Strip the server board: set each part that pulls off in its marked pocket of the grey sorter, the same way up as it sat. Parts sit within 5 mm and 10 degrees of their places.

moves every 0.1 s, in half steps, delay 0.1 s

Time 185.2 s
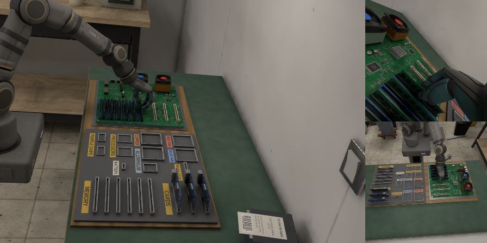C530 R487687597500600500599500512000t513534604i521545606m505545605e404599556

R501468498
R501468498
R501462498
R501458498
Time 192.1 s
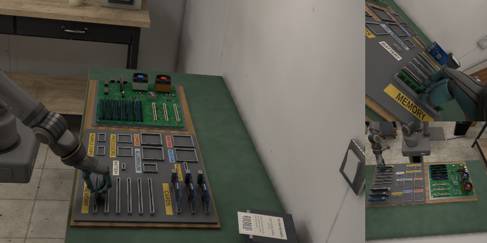C530 R467689478503600501600496504008t513529604i520549605m505550605e375601487

hold
hold
hold
R501482503
R503464509
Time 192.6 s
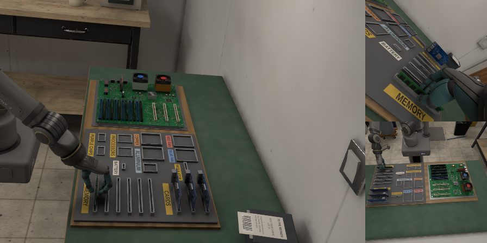C530 R467689478503600501600496504012t513528604i520552605m505551605e375601487

R509454537
R516460568499498502500
R523474600
R523488619
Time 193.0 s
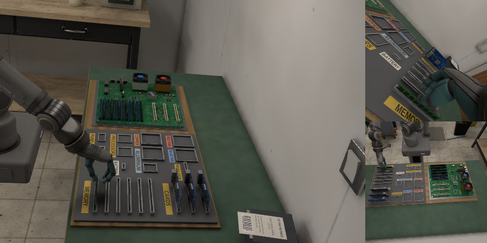C530 R468682485503600501600497504012t513528604i520552605m505551605e374598491

R524494629500498500500
R520496634500496500500
R520498636
R516498635
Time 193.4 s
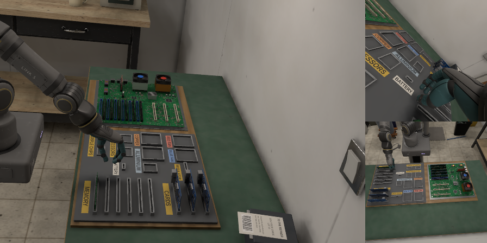C530 R472681506503600500600497506012t513528604i520552605m505551605e380592503

R516498635501498503500
R514498635501496503500
R513498636
R511500638
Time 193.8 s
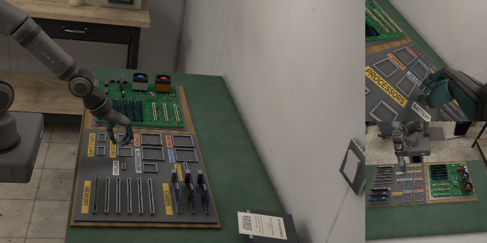C530 R475681527502600500600498507012t513528604i520552605m505551605e385588517

R509498637502496501500
R508498639
R508498639502496501500
R508498639
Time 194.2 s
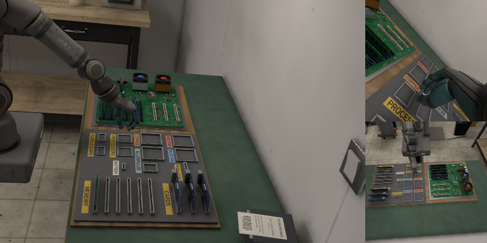C530 R477680550501600500600499509012t513528604i520552605m505551605e389588525

R509496637502498501500
R510496635501498503500
R508496635
R506496632500498500500e534520563
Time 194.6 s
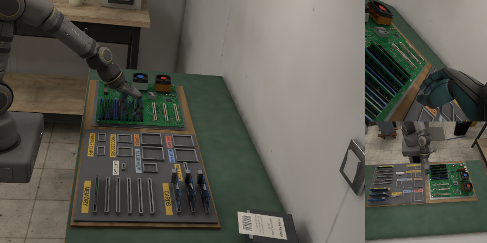C530 R479680572500600500599500510012t513528604i520552605m505551605e396589533

R506498619500496500500e529522562
R505500602
R504506575
R503510549
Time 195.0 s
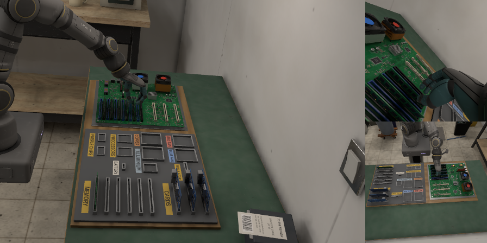C530 R480680592500600499599500512012t513528604i520552605m505551605e401593543

R502510526
hold
R501502503
hold
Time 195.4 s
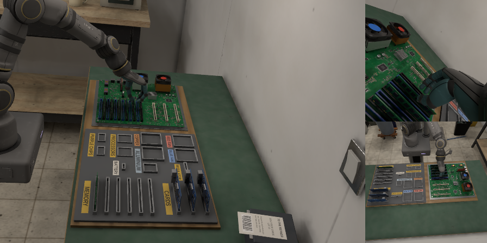C530 R480681597500600500599500512012t513528604i520552605m505551605e403595547

hold
hold
hold
R501498496
R502498494
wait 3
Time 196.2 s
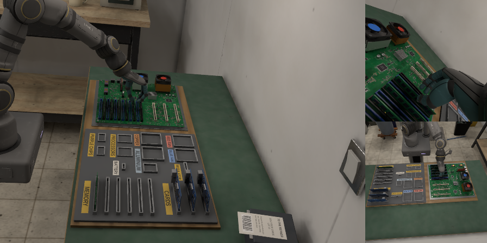C530 R480681596500600500599500512012t513528604i520552605m505551605e403594547

hold
R500516500
R500532500
R500538500
R501532498
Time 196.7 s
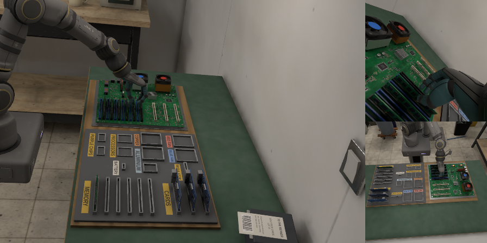C530 R480683596500600500599500512012t513528604i520552605m505551605e404595548

hold
R501510498
R501502498
Rt500503500i500497500m500498500
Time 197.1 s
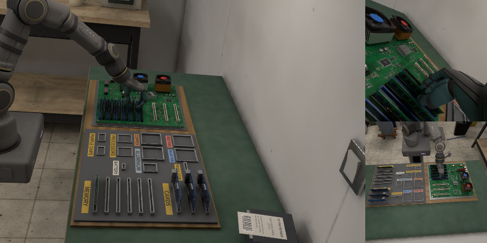C530 R480687596500600500599500512012t513528604i520552605m505551605e405596549

Rt500505500i500494500m500496500
hold
Rt500505500i500494500m500496500
Rt500504500i499494499m500496500
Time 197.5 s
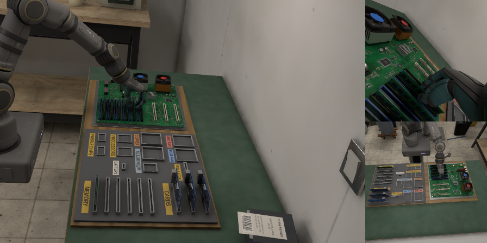C530 R480688596500600500599500512004t513531604i520547606m505548605e405596550

Rt500502500i499498499m500496500
Ri499498499m500499500
Rt501509497i499494498m500497498
Rt502516494i498490497m499494497
